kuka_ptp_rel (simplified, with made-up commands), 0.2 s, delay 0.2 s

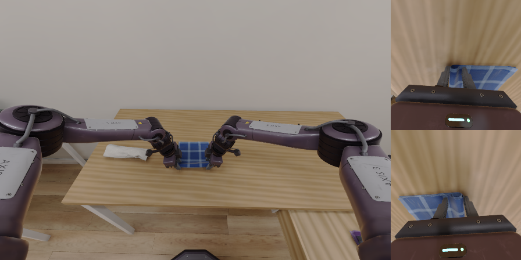R joints 82 26 -109 80 -52 2 54, 538 -66 837, 7 26 -96, -100 1 -7, 38. L joints 91 26 -123 83 -43 9 59, 534 84 837, 6 -26 -96, 100 -1 6, 29. Torso joints 768. Base. Head 0 45. Camera 138 0 1481, 70 0 -71, 0 -100 0

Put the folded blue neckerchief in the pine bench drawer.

R: PTP_REL {A1 0.03, A2 -0.24, A3 0.02, A4 -0.78, A5 -0.07, A6 0.44, A7 -0.42}
R: GRIP(15.0)
L: PTP_REL {A1 -0.08, A2 -0.13, A3 0.03, A4 -0.41, A5 0.19, A6 -0.11, A7 -0.24}
L: GRIP(15.0)
